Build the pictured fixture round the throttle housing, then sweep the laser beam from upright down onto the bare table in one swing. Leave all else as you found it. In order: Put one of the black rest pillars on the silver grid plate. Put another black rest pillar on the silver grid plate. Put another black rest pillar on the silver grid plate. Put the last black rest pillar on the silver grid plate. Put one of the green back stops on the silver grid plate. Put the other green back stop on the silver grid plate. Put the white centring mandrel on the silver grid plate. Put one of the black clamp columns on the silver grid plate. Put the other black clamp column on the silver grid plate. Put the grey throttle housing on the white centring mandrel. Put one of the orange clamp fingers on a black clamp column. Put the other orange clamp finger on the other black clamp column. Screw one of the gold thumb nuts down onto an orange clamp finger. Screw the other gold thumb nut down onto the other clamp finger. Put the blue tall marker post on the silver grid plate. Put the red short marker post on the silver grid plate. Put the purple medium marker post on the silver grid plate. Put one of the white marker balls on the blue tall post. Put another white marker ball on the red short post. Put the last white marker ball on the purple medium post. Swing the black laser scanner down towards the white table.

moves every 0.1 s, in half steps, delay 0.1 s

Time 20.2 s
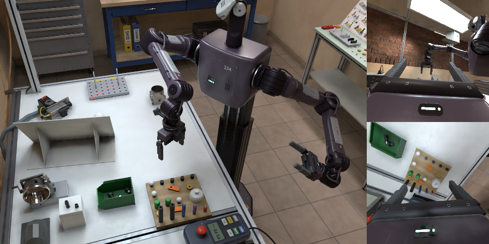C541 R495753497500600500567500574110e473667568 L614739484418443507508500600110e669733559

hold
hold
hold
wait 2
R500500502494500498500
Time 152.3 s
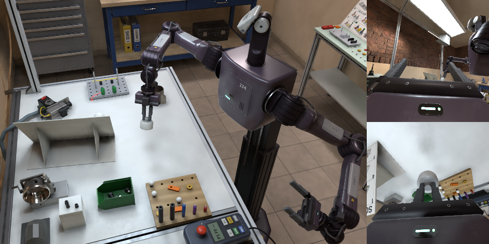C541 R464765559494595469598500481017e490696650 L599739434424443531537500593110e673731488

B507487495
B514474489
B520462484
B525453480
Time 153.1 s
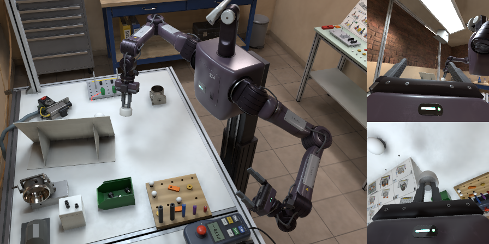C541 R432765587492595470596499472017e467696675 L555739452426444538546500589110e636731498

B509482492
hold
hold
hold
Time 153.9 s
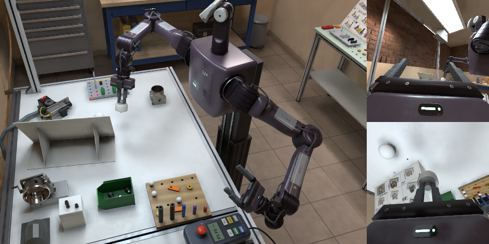C541 R430765591491595470596500471017e464696679 L551739453427443538547500588110e630731499

hold
hold
hold
R481502513502504500500
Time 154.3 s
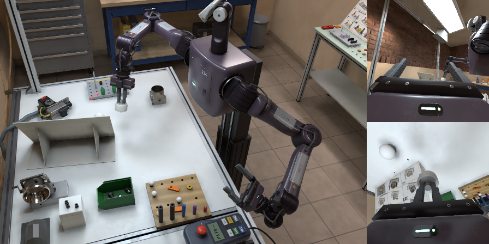C541 R430765591491595470596500471017e464696679 L551739454427443538547500588110e630731500

R456508529504506502500
R427516550508510502500
R406520566510516505500
R399522580512518505500
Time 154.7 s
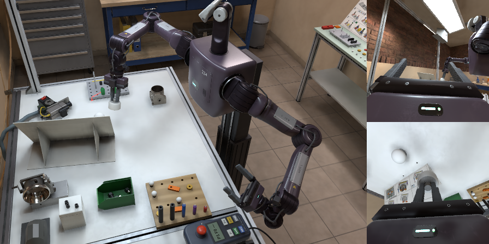C541 R415768600487596476593503464017e463696679 L551739454427443538547500588110e630731499

R400522590514518503500
R411522605514518501500
R427524614512516499500
R442524623512516497500e500498498
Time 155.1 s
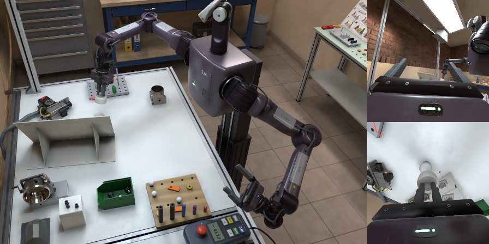C541 R397773619485598486588507453017e462696677 L551739454427443538547500588110e630731500

R456524629512516495500e500496500
R466522632510514495500e502502502
R476524635508514493500e500504500
R486524635506514492500e496502496
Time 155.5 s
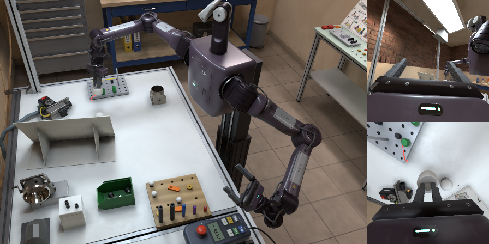C541 R387779647488599495583507445017e462697677 L551739454427443538547500588110e630731500

R494524636506514492500
R504528634504512492500
R512536629503512490500
R517544613502510492500
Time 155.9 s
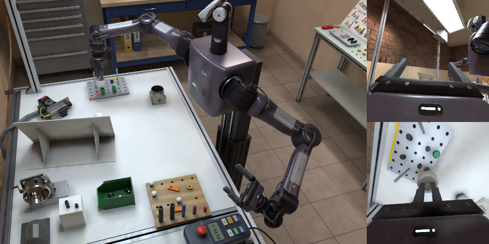C541 R386787680496600499577502436017e460698675 L551739454427443538547500588110e630731500

R518548591502508494500
R516542561
R510530531500502498500
R507522512
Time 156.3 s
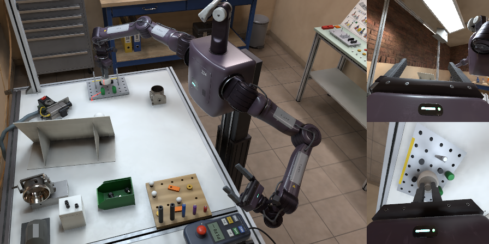C541 R389796694500600500574500433017e456701672 L550739454427443538547500588110e630731500

R504520502
R502512500
hold
hold
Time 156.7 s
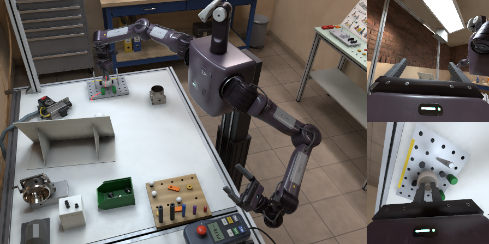C541 R389800695500600500574500433017e455703670 L550739454427443538547500588110e630731500

hold
hold
hold
hold
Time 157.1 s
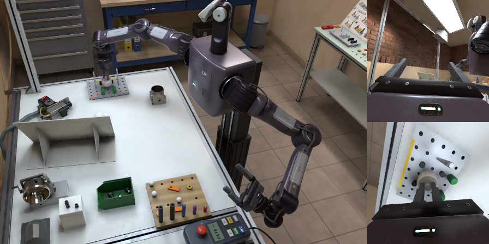C541 R389800695500600500574500433017e455703670 L551739454427443538547500588110e630731500

hold
hold
R502494496
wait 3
R504498500
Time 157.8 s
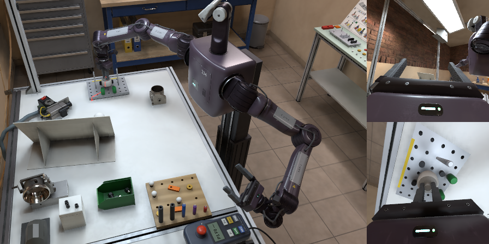C541 R389799695500600500574500433017e455703670 L551739454427443538547500588110e630731500

R504500500
R504502500
R504506500
R504508500
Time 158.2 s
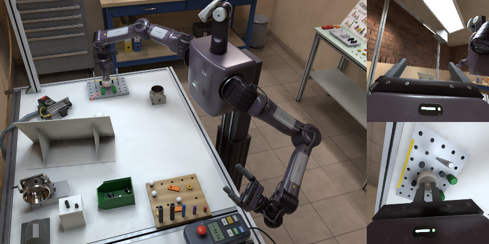C541 R389800695500600500574500433017e455703670 L551739454427443538547500588110e630731500

R502508500
R502508500
R504508500
R504508500
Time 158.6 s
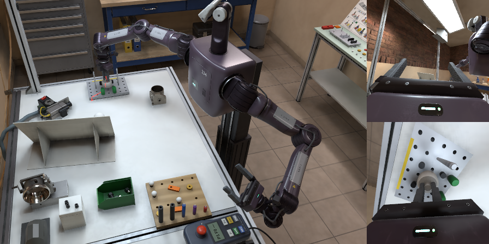C541 R389803695500600500574500433017e454704670 L551739454427443538547500588110e630731500

R504506498
R504506500
R502508500
R502506500
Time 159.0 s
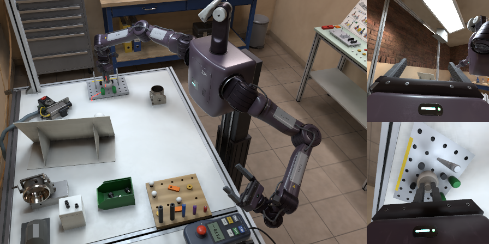C541 R389805695500600500574500433017e454705669 L551739454427443538547500588110e630731500

R502496500
hold
hold
R504498498
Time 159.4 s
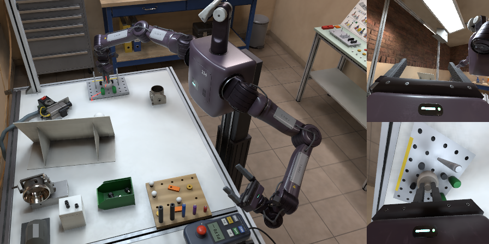C541 R389805695500600500574500433017e454706669 L550739454427443538547500588110e630732500

hold
hold
R504498500500500500510
R504498500500502500509
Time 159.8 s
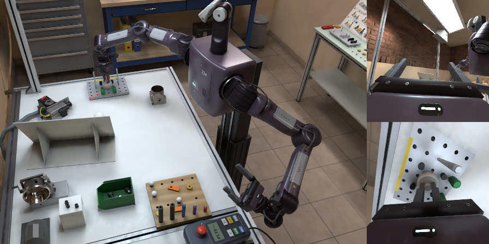C541 R389805695500600500574500433017e454705669 L551739454427443538547500588110e630731500

hold
hold
hold
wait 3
R502478498
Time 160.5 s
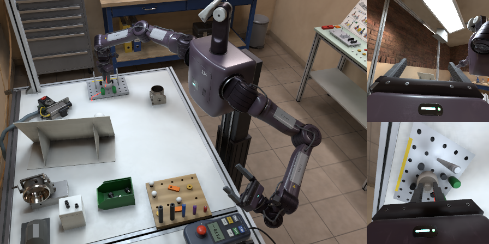C541 R389805695500600500573500432026e454705669 L551739454427443538547500588110e630731500

R500458492
R496448462
R493446423
R489450395
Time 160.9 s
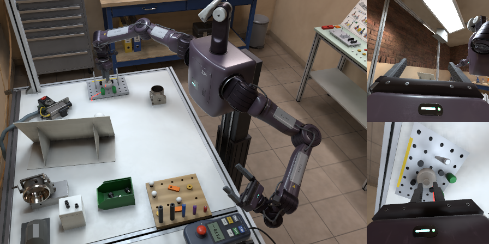C541 R388797690500600500573500432026e457701673 L551739454427443538547500588110e630731500

R488454379500502502500
R492458375500502504500
R500458376498502508500
R508458376493502510500
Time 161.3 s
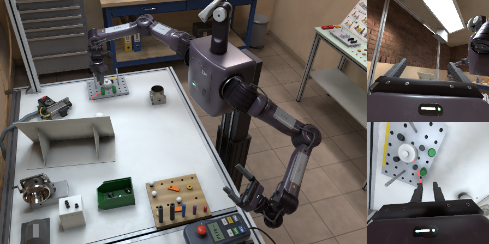C541 R386787663497600500573502431026e458698674 L550739454427443538547500588110e630732500

R516458377491502511500
R524458375489502511500
R528458375487502509500
R532458378485500509500
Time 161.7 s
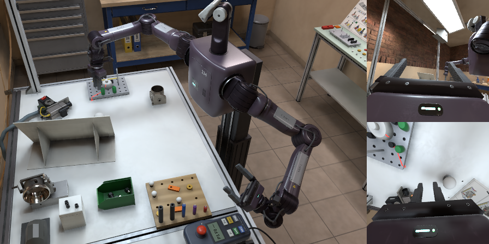C541 R389778636488599494571504430026e460698676 L551739454427443538547500588110e630731500

R536458378483500509500e500490498
R545458383482502507500e496486494
R553456385480500503500
R563458388480500501500
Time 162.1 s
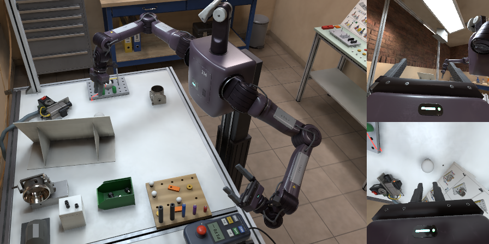C541 R398769609482597482570500429026e460696675 L551739454427443538547500588110e630731500

R569458390478500499500
R579460397478500493500
R588466405483498489500
R598480412493498486500
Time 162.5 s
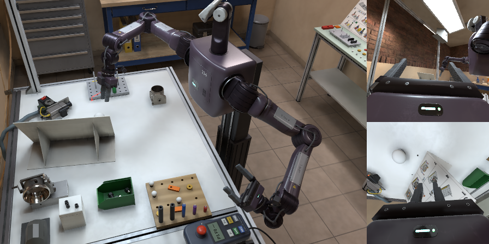C541 R414760586485594468570487430026e457695673 L551739454427443538547500588110e630731500

R603492420501500482500e459474447
R602510432511500481500e450470431
R596524446517500483500e449476421
R574528465515500487500e462484432
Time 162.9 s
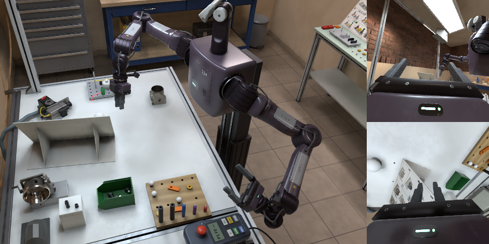C541 R436760569496596472568482429026e447689659 L551739454427443538547500588110e630731499

R549522481512500493500e473494450
R524510496e488496473
R508502502
hold
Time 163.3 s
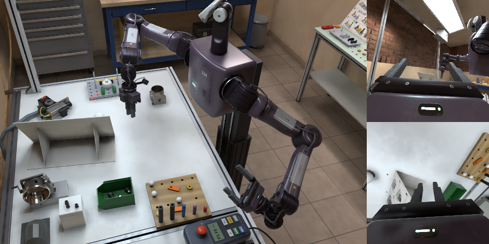C541 R445764565501598480567485428026e444688652 L551739453427443538547500588110e630732500

hold
R500500502
hold
R500502504
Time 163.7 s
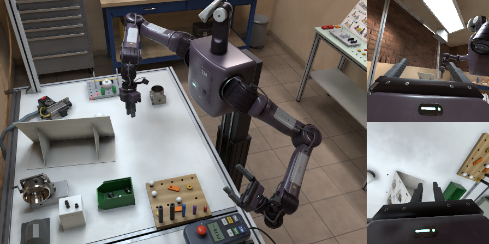C541 R445764565501598479567484428026e444688652 L551739453427443538547500588110e630732500

hold
hold
hold
R500500502
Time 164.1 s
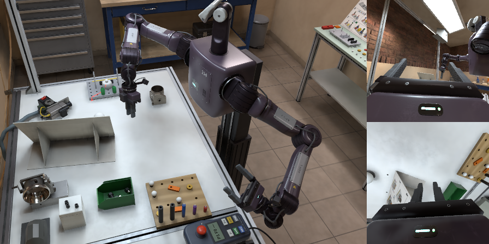C541 R445764565501598479567484428026e444688653 L551739453427443538547500588110e630732500

hold
B501503504
B503512517
B505523535
B507534551
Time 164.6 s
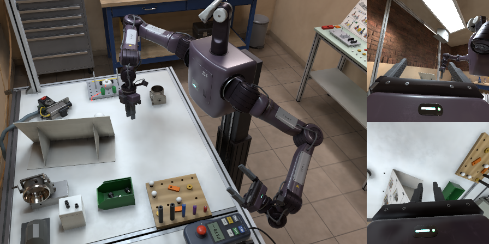C541 R446764556502598479571483431026e442688642 L558738451425444535542500591110e636732499

R509498489502500500500 B508541560
B509543563
B508540559
B507532549
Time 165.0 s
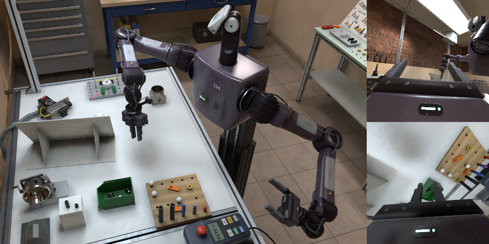C541 R460764517506598481582485445026e439688603 L589740433420443520525499597110e655732498

B505522534
B502510516
hold
hold
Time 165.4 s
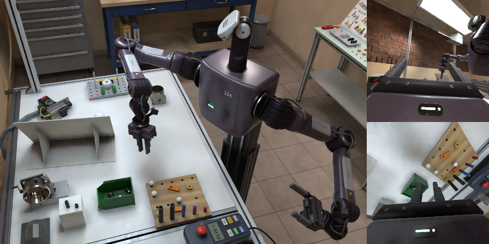C541 R466764507507598481586484451026e439688591 L600739431419443515518500598110e662732500

hold
hold
hold
hold
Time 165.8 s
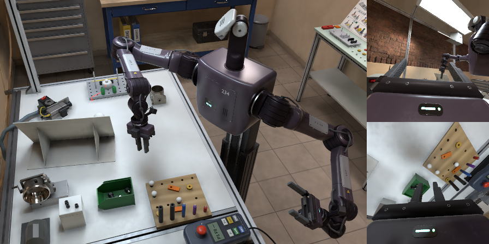C541 R465764507507598481586484451026e439688590 L600739431419443515519500598110e662732499

hold
R498498506
hold
R500500502500500500508
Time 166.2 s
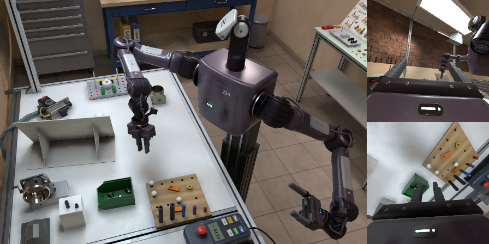C541 R465764507507598481586484451026e439688590 L600739431419443515519500598110e662732499

R511504489502500500500
R522512471504500502500
R540520444508502502500e500480402
R555528421512502503500e510470364
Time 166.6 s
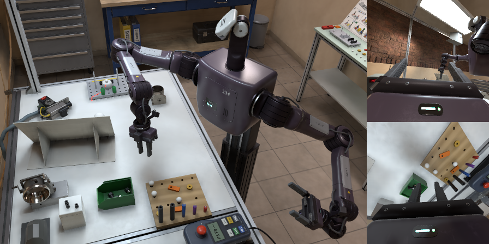C541 R469766502506598483586486450034e439688584 L600739431419443515519500598110e662732499

R562534408514502505500e526482345
R566536402512502505500e540500348
R568536402510502503500e557512353
R568536402508502502500e568518366
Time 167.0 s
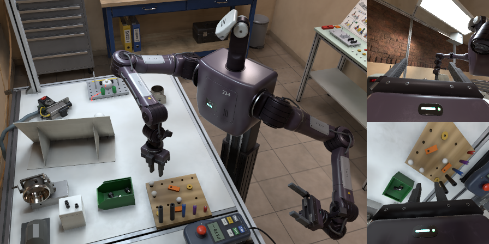C541 R482774481503600493585494448034e444684552 L600739431419443515518500598110e662732499

R564534410506502502500e573526384
R555530419e572522408
R540524442500500502500e558520436
R522522467502500502500e541518458
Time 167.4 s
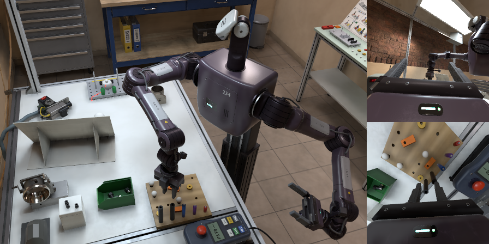C541 R496782461502600498584497447034e460688527 L600739431419443515518500598110e662732499

R509520487502500502500
R502522498502500502500
R498514502
hold
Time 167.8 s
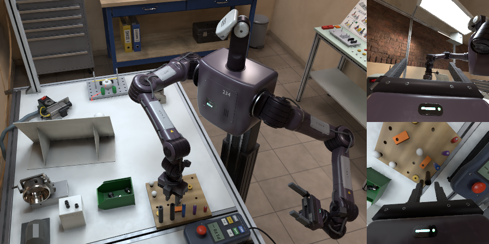C541 R498787458500600500584500446034e466692520 L600739431419443515518500598110e662731499

hold
R502498504
hold
hold
hold
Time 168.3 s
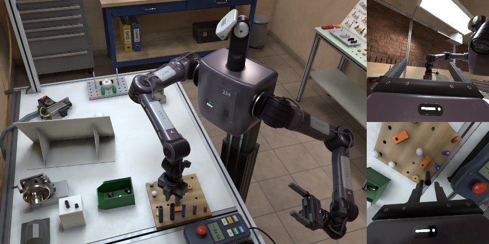C541 R498786458500600500584500446034e466692521 L600739431419443515519500598110e662731499

hold
R500498504
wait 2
R500514504
R500534504
R502554504
R500562502
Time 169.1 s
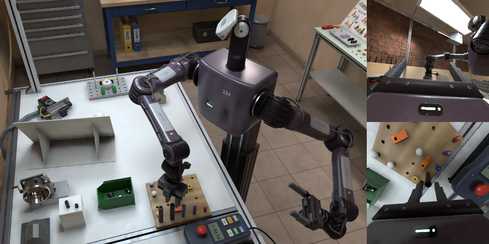C541 R498792458500600500585500447034e467696520 L600739431419443515519500598110e662731499

R500554502
R500538504
R502518504500500500500e509508491
R500504504e508496493
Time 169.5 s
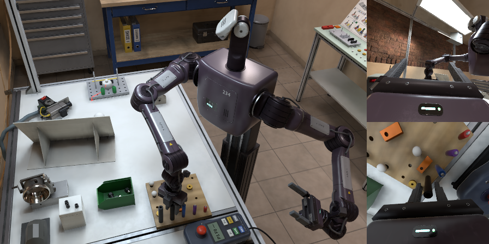C541 R498802458500600500584500446034e468701519 L600739431419443515519500598110e662731499

Re504496494
hold
hold
R500498502500500500476
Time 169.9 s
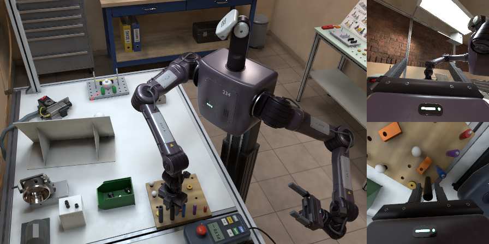C541 R498803458500600500584500446034e468701518 L600739431419443515519500598110e662732499

hold
R500498504
hold
hold
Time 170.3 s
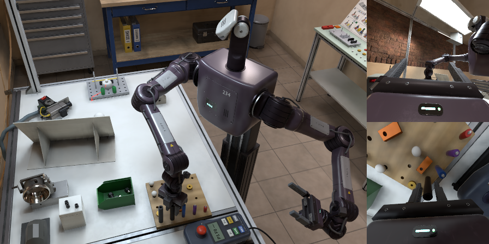C541 R498803458500600501584500446026e469701518 L600739431419443515519500598110e662732499

hold
hold
hold
R500482504
R500466504
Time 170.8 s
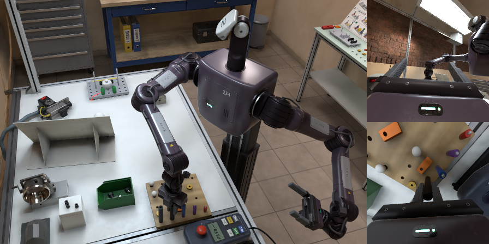C541 R498802458500600500584500446019e468701518 L600739431419443515519500598110e662732499

R500454504
R500446504
R499432510
R497422522498498500500
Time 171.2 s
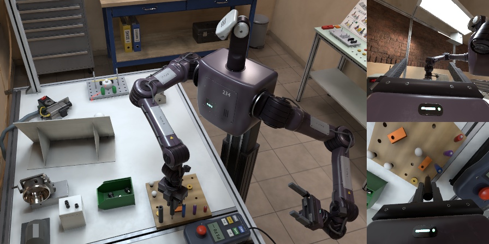C541 R498792458500600500584500446019e467696520 L600739431419443515519500598110e662732499

R492434558496492498500e457458545
R488458595496486496500e437468570
R485480615496482496500e435486580
R485496617498480498500e443496579
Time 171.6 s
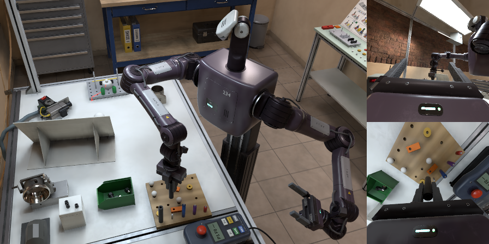C541 R496780473501600497588497453019e457687530 L600739431419443515519500598110e662732499

R485516605502482500500e458500565
R488532589504486502500
R494536560504490502500
R498530534504496502500
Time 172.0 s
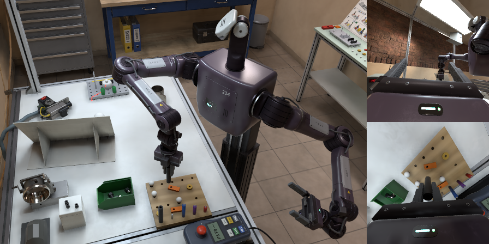C541 R493785495501600498594498465019e446689546 L600739431419443515519500598110e662732499

R499518516
hold
hold
hold
B499497498
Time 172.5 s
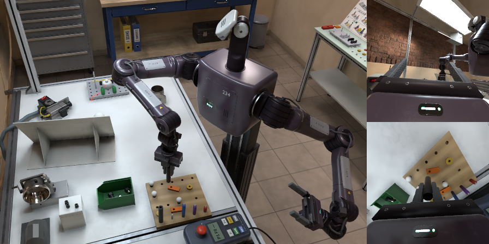C541 R493787496501600500594499465019e446690546 L600739431419443515519500598110e662732499

B495488493
B490475486
B486463479
B482453473
